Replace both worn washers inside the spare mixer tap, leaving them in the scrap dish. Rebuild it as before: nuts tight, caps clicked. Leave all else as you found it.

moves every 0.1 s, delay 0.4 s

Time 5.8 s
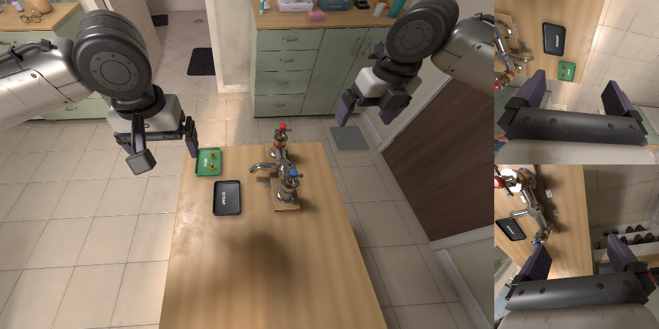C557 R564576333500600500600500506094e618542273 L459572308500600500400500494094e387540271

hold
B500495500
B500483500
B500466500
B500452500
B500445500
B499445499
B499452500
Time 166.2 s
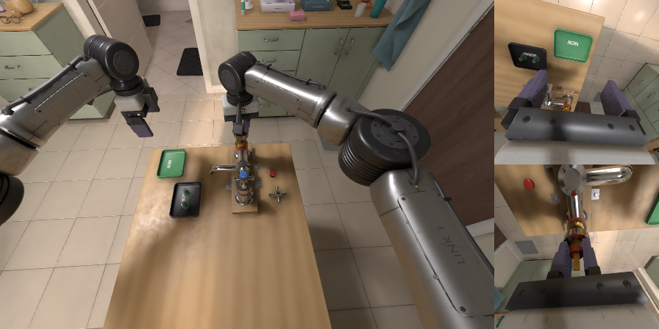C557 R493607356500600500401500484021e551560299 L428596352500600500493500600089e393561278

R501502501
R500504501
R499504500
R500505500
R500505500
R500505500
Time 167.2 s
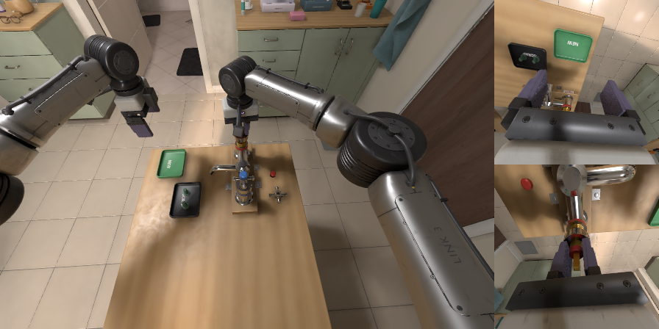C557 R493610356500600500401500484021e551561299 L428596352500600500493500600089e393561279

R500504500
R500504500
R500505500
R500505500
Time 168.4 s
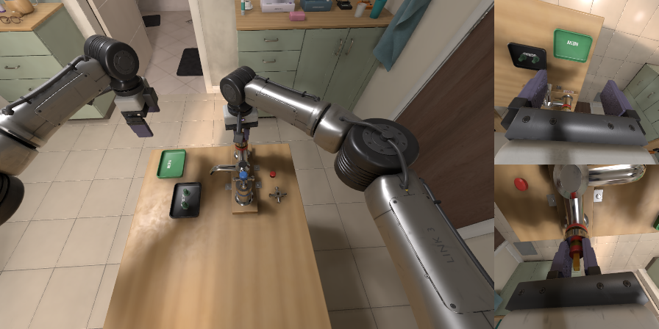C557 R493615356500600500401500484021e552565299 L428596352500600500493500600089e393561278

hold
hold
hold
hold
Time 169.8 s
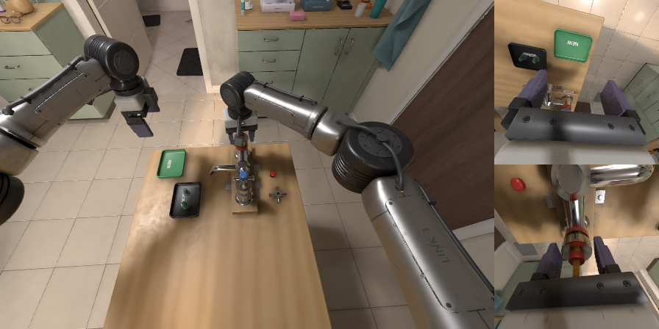C557 R493619356501600500401501484047e551567299 L428596352500600500493500600089e393561279

R500500500500500500490
hold
hold
hold
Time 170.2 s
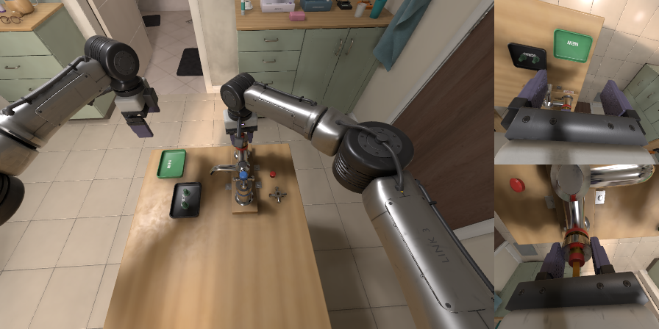C557 R493619356500600500401500484044e551566299 L428596352500600500493500600089e393561279

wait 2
R500500500500524500500
R500500500500548501500
R500500500500561501500e501498501
R500500500500561500500
R500500500500561500500
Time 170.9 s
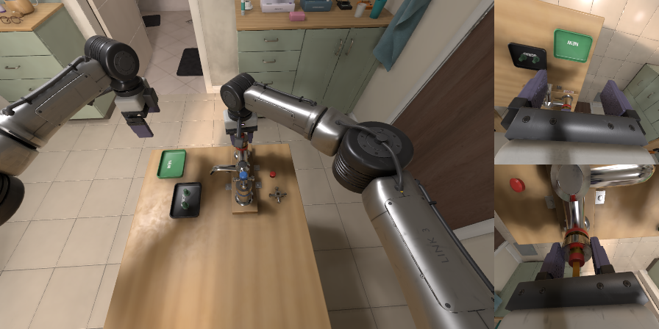C557 R493620356500600500401500486044e551567299 L428596352500600500493500600089e393561279

R500500500500562500500e500497500 Le500499500
R500500500500562500500
R500500500501561500500
R500500500501561500500e500498500 Le500501500
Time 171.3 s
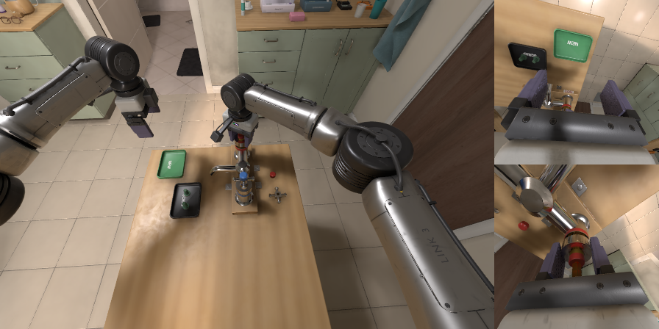C557 R493620356500600500423500564044e551567299 L428596352500600500493500600089e393561279

R500500501500562500500
R500500501500562500500
R500500501501561500500e500497500
R500500501500561500500
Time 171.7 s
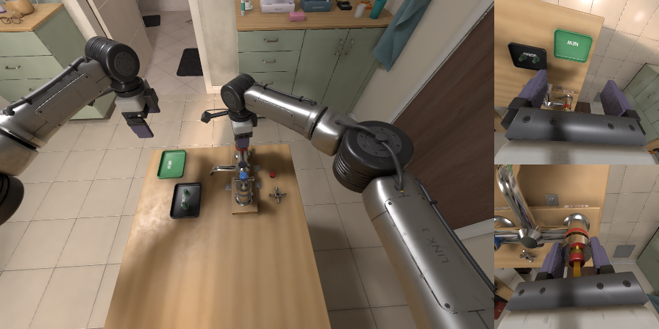C557 R493620356500600500500500600044e551566299 L428596352500600500493500600089e393561278

R500500501500561500500e498495500
R500500501500562500500
R500500501500562500500
R500500501500561500500
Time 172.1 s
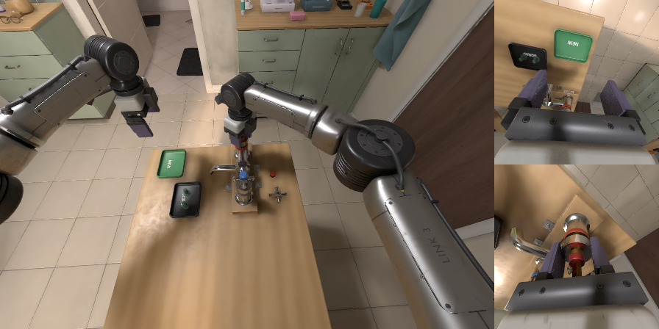C557 R493620356500600500576500565044e551565299 L428596352500600500493500600089e393561279

R500500501500561500500e500496499
R500500501500562500500
R500500501500562500500
R500500501500561500500e499495499
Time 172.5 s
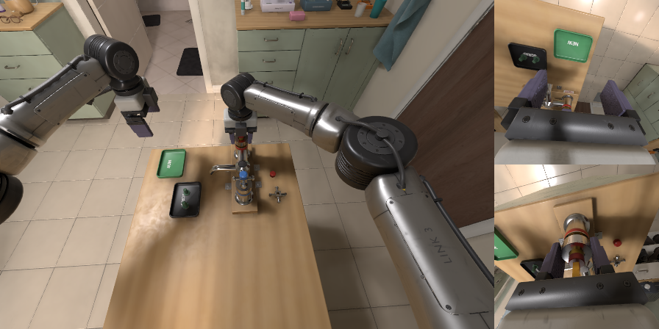C557 R493619356500600500599500483044e551564299 L428596352500600500493500600089e393560279

R500500501500557500510
R500500501500537500507
R500500501500515500500
hold
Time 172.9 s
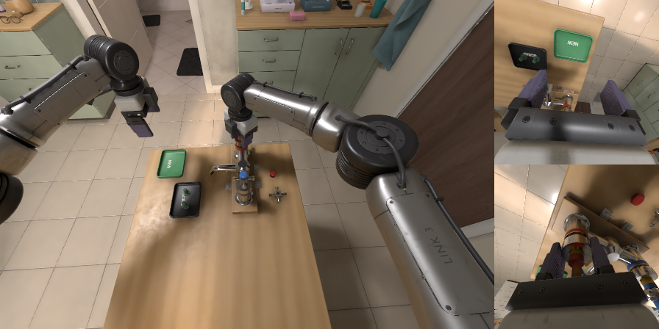C557 R493620356500600500550500414044e550562299 L428596352500600500493500600089e393560279

R500500501500500500500
R500500500
R500500499500496500500
R500500499500476500500
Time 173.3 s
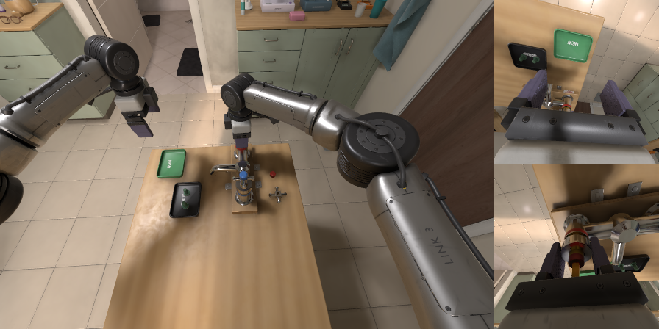C557 R493620356500600500509500400048e550561299 L428596352500600500493500600089e393561279

R500500500500454500500
R500500500500442500500e501502500
R500500500500440500500
R500500500500440500500
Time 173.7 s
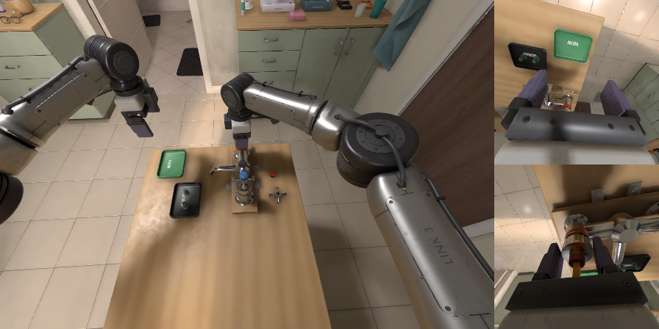C557 R493620356500600500514500401051e550562299 L428596352500600500493500600089e393561279

R500501500500440499500e500501499
R500500500500440499500
R500499500500439500500
R500500500500439500500
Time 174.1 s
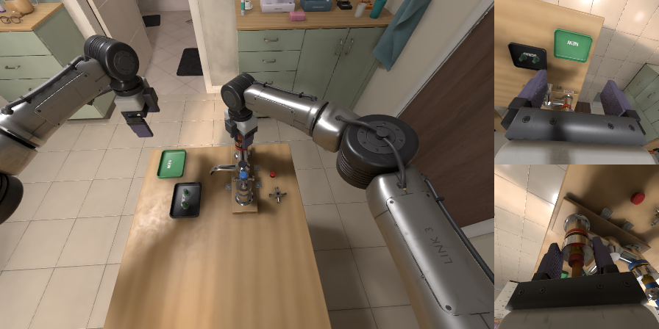C557 R493620356500600500581500441051e551564299 L428596352500600500493500600089e393561278

R500500500500440500500e500501500
R500500500500440500500
R500500500500440500500
R500500500500440500500e500500500
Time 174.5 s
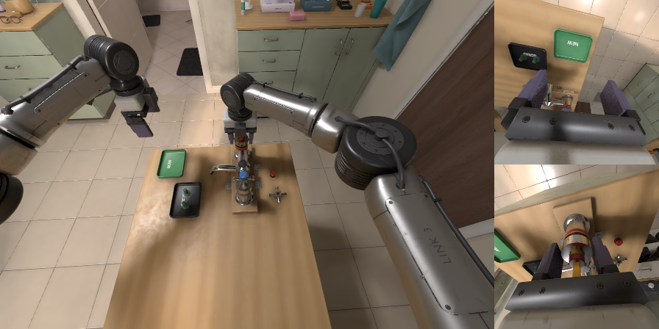C557 R493620356500600500597500523051e551564299 L428596352500600500493500600089e393560278

R500500500500439500500
R500499500500439500500
R500501500500440500500
R500500500500440500500e501501499
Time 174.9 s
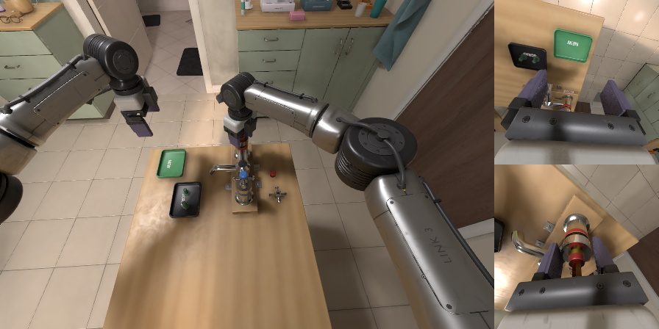C557 R493619356500600500547500588051e551565299 L428595352500600500493500600089e393560278

R500500500500440500500
R500499501501439500500
R500501500500439500500e500501501
R500500500500440500500
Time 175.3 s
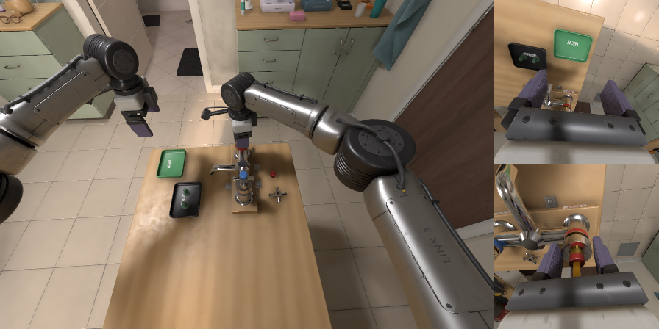C557 R493619356500600500464500593051e551566299 L428595352500600500493500600089e393560278

R500499500500444500460
R500500500500464500460
R500500500500485500460
R500501500500497500460
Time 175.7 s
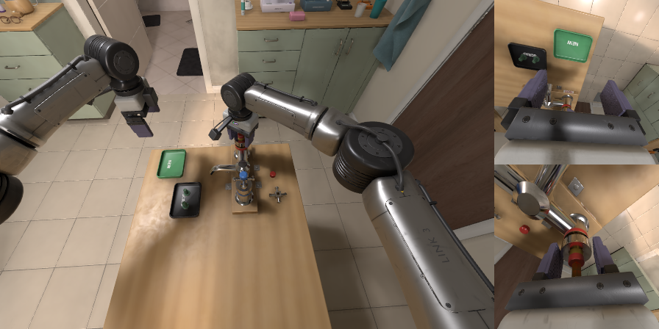C557 R493620356500600500406500533051e551567299 L428596352500600500493500600089e393561279

R500500500500500500490
R500500500500500500490
R500500500500500500490
hold
